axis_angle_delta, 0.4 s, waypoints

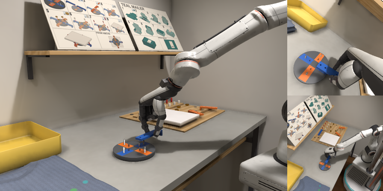R 439 386 61, -1 3 -100, 97 24 0, 11, tips 22 43 176, 22 87 178, 10 64 89, -14 60 80, -31 59 73. Base. Camera -263 913 358, 81 -56 -18, -57 -82 0

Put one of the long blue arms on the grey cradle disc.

position: 0.5 -0.1 -0.6; rotation: 0.99 -0.13 0.01 2.2; gripper: 0.0; thumb: 0.5 4.2 -1.8; index: 0.8 -4.0 -1.9; middle: 0.0 -0.1 0.0; ring: 0.0 0.0 0.0; little: 0.1 0.0 0.1
base: 0.0 0.0 0.0
